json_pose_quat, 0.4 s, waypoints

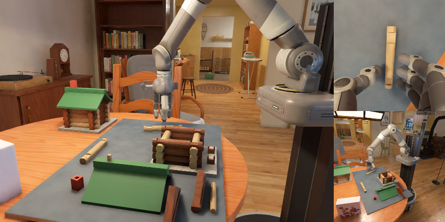R 521 -232 89, 0 1 -100, 7 -100 -1, 29, tips 0 -28 176, 30 25 178, 0 25 177, -30 26 178. Base. Camera 566 832 404, -6 -96 -27, -100 5 2
{"arm": {"position": [0.521, -0.232, 0.089], "rotation": [0.004, -0.999, -0.037, 0.002], "gripper": 0.029, "thumb": [0.000, -0.028, 0.176], "index": [0.030, 0.025, 0.178], "middle": [0.000, 0.025, 0.177], "ring": [-0.030, 0.026, 0.178]}, "base": [0.000, 0.000, 0.000]}

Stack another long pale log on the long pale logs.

{"arm": {"position": [0.523, -0.233, 0.043], "rotation": [-0.004, -0.999, -0.042, 0.000], "middle": [0.000, 0.024, 0.177]}}
